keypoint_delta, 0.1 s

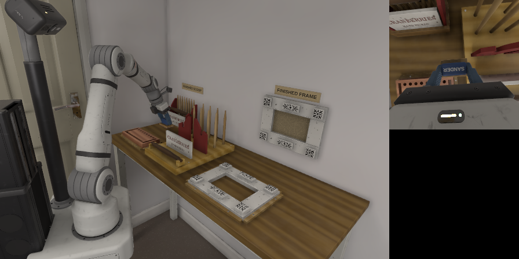R -145 433 1237, 31 91 27, 66 0 -75, 55. Base. Camera 564, 1 36 93, 100 -2 0

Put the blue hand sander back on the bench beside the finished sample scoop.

R515538541506499494493499509 B500500500
